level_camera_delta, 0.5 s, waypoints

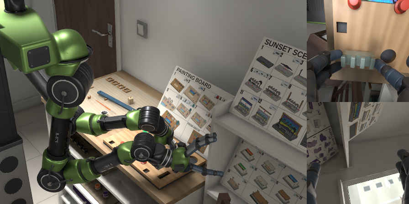R 211 823 1051, 96 -24 -11, -24 -97 2, 126, tips 0 -75 146, 12 74 147, -12 74 147. L 49 1044 1302, -1 100 -2, 78 2 63, 51, tips 0 35 145, 12 -34 146, -12 -34 146. Base. Camera 1952, 1 51 86, 100 -1 0

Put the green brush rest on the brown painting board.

R500500500t500500500i500500500m500500500 L500500500500500500485t500491499i500507499m500507499 B499490500
